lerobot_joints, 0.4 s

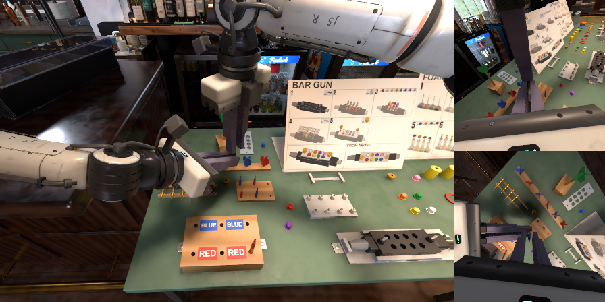R joints 107 11 -91 79 -74 95 -154, 472 -11 1064, 0 0 -100, 68 -73 0, 16. L joints 103 44 -115 133 21 -39 81, 467 -5 1021, 59 -63 -50, -73 -68 0, 7. Torso joints 377. Base. Camera 152 2 1350, 72 1 -69, 2 -100 0
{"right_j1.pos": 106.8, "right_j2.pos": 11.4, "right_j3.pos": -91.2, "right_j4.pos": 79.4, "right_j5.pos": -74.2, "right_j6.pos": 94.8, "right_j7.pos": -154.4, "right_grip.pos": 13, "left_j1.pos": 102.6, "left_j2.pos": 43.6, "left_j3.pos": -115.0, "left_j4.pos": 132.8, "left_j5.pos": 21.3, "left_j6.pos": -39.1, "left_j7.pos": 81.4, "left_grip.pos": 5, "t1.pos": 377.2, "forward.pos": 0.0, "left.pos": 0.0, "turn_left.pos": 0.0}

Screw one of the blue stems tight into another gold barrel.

{"right_j1.pos": 106.8, "right_j2.pos": 11.3, "right_j3.pos": -91.2, "right_j4.pos": 79.5, "right_j5.pos": -74.3, "right_j6.pos": 94.8, "right_j7.pos": -155.0, "right_grip.pos": 0, "left_j1.pos": 102.6, "left_j2.pos": 43.7, "left_j3.pos": -115.0, "left_j4.pos": 132.8, "left_j5.pos": 21.3, "left_j6.pos": -39.1, "left_j7.pos": 81.5, "left_grip.pos": 0, "t1.pos": 377.2, "forward.pos": 0.0, "left.pos": 0.0, "turn_left.pos": 0.0}
